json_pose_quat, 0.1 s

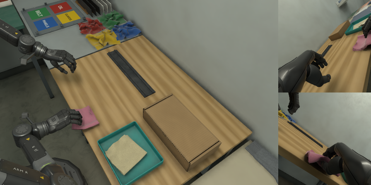R 354 -44 35, 64 3 -77, 77 4 64, 0, tips 17 44 122, 22 60 126, 4 57 124, -12 52 122, -27 54 109. L 429 205 97, 32 -26 -91, -70 58 -41, 28, tips 15 -25 124, 21 -68 126, 4 -69 125, -13 -69 122, -28 -71 109. Base. Camera 298 -649 841, 36 55 -76, 84 -54 0
{"right": {"position": [0.354, -0.044, 0.035], "rotation": [0.233, 0.649, 0.681, 0.247], "gripper": 0.000, "thumb": [0.017, 0.044, 0.122], "index": [0.022, 0.060, 0.126], "middle": [0.004, 0.057, 0.124], "ring": [-0.012, 0.052, 0.122], "little": [-0.027, 0.054, 0.109]}, "left": {"position": [0.429, 0.205, 0.097], "rotation": [0.090, -0.414, 0.885, -0.191], "gripper": 0.028, "thumb": [0.015, -0.025, 0.124], "index": [0.021, -0.068, 0.126], "middle": [0.004, -0.069, 0.125], "ring": [-0.013, -0.069, 0.122], "little": [-0.028, -0.071, 0.109]}, "base": [0.000, 0.000, 0.000]}

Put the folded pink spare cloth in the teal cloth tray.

{"right": {"position": [0.359, -0.044, 0.047], "thumb": [0.019, 0.066, 0.111], "index": [0.020, 0.042, 0.119], "middle": [0.005, 0.051, 0.121], "ring": [-0.012, 0.053, 0.122], "little": [-0.028, 0.054, 0.109]}, "left": {"thumb": [0.015, -0.024, 0.124], "little": [-0.028, -0.072, 0.109]}}
